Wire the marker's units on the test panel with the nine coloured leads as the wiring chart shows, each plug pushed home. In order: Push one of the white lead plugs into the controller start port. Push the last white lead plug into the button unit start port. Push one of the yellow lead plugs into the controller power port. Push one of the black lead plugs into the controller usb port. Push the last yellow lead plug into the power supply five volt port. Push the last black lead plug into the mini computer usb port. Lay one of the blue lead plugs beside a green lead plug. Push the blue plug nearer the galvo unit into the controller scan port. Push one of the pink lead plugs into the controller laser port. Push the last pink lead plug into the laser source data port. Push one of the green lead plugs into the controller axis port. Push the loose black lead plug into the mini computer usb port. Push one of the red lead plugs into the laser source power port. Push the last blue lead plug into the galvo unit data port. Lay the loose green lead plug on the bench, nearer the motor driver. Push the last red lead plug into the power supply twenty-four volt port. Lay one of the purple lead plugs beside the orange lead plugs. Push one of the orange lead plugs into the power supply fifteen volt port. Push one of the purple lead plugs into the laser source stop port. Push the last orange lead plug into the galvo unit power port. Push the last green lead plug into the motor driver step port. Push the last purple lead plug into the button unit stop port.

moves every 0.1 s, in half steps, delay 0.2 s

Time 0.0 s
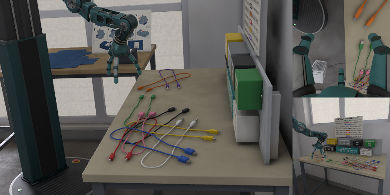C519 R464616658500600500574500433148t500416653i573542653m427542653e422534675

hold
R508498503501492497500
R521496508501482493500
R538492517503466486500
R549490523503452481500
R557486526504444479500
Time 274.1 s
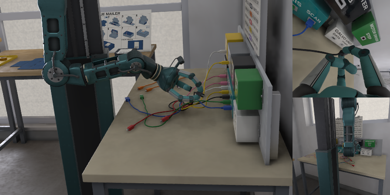C519 R538607555586533461472467410021t500529605i511506650m488507650e416581560

R509480496512496473500
R509482496511496476500
R509482496510494476500
R509480496512494477500
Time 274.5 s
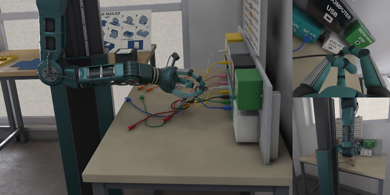C519 R540602554592518466469482406021t500529605i511506650m488507650e415581561

R509480501513492479500
R513482510513480484500
R518482523512464488500
R522486532508454494500
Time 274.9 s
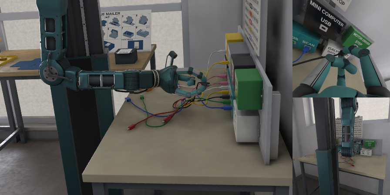C519 R541598554595508471472494404021t500529605i511506650m488507650e417581562

R525492537504448500500
R526496541503442503500
R529498542504438505500
R535500535504436505500
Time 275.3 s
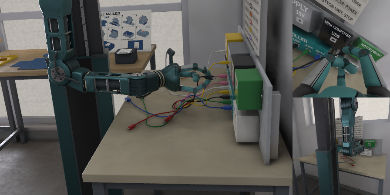C519 R546595562600504506506501400021t500529605i511506650m488507650e430582560

R538502523504440505500
R535502511504452505500
R527502506502468506500
R515502505502480504500
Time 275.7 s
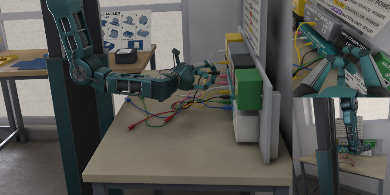C519 R553595570588505548547505412021t500529605i511506650m488507650e453578550

R507500501
R502500499498496501500
hold
hold
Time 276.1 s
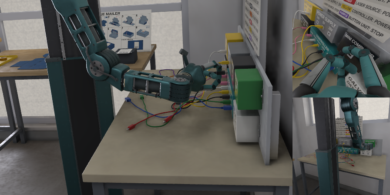C519 R555595570581505558558507419021t500529605i511506650m488507650e460576547

hold
hold
hold
hold
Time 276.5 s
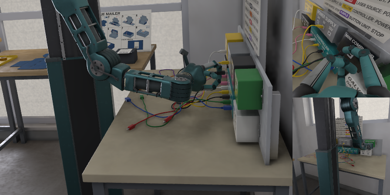C519 R555595570581506559558506419021t500529605i511506650m488507650e460575547

hold
R502502499
R504506498
R505508496502502499500
R504508494
R504508494501502502500
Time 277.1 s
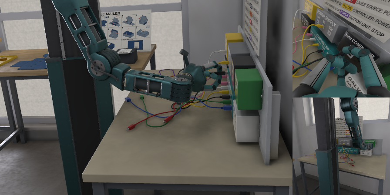C519 R556596570581506559558506419021t500529605i511506650m488507650e461575547

R503508497
R503508497
R505508496500502500500
R507508495
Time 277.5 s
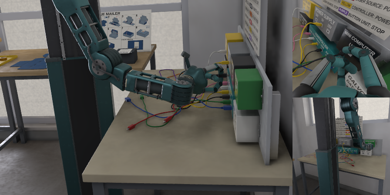C519 R557598569582506558557507418021t500529605i511506650m488507650e462575546

R507504497
R510502498
R510502498
R508502499
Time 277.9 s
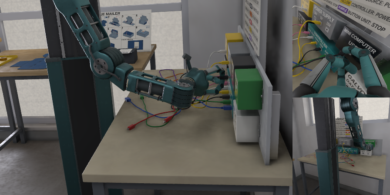C519 R558599568582506557557507418021t500529605i511506650m488507650e464574545

R508500499
R510500498
R510500498
R511500500
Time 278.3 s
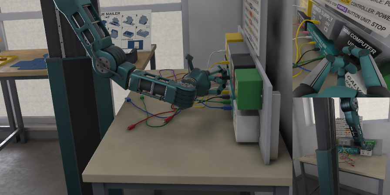C519 R559599568582506557557507418021t500529605i511506649m487507650e466572545

R502502499
hold
hold
hold
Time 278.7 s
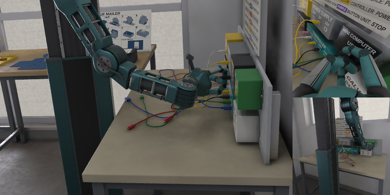C519 R560600568582506557557507418021t500529605i511506649m487507650e466573545

hold
hold
R500500500
R496500502
R494500502501502502500
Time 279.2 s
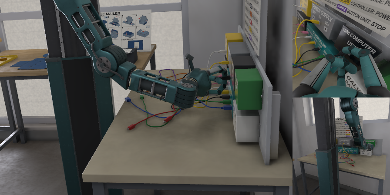C519 R560600568582506557557507418021t500529605i511506649m487507650e466573545

R494500501502502504500
R496500500502502506500
R502500499502502504500
R508500499
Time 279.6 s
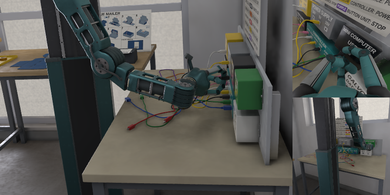C519 R559600568583507556555509417021t500529605i511506649m487507650e464574546

R510500498
R510500498
R512502497
R502502499
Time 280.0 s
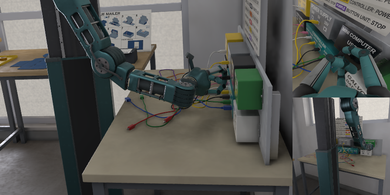C519 R560599568583507556555510417021t500529605i511506649m487507650e465573545

hold
hold
hold
hold
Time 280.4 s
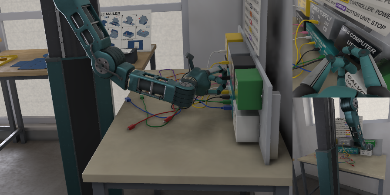C519 R560599568583507556555509417021t500529605i511506649m487507650e465573545

hold
hold
R498502501
R494502501
R492502501500500504500
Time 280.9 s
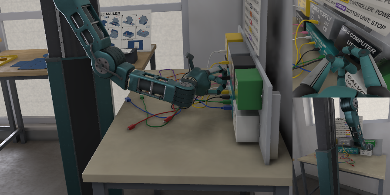C519 R560599568583507556555509417021t500529605i511506649m487507650e465573545

R494502501501500506500
R502498499
R508498499
R510498498
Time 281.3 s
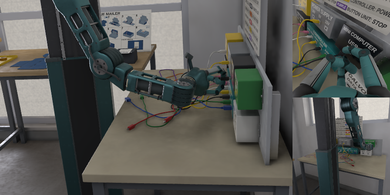C519 R558600568583509555554511417021t500529605i511506649m487507650e463574546

R510500498
R512500497
R502500499500500500500
hold
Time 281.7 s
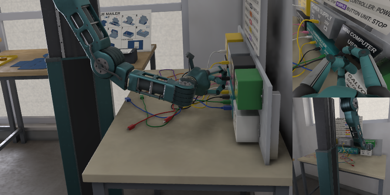C519 R559600568582509556555511417021t500529605i511506649m487507650e465573545

hold
hold
hold
hold
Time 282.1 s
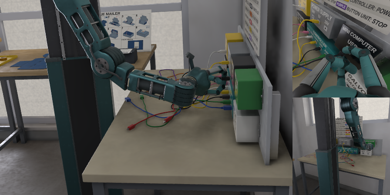C519 R559600568582509556555511417021t500529605i511506649m487507650e464574546

hold
hold
hold
R498500501
R494500502
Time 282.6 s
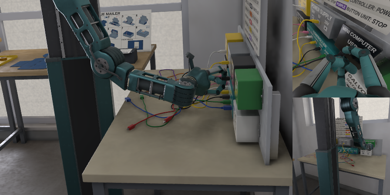C519 R559600568582510556555511417021t500529605i511506649m487507650e464574546

R493500503499502498500
R494498502499502494500
R499496503
R506498499
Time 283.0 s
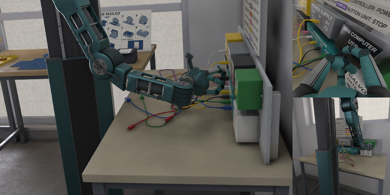C519 R558600569583508555554510416021t500529605i511506649m487507650e462575546

R510500498499500498500
R510500498
R510500498
R512500497
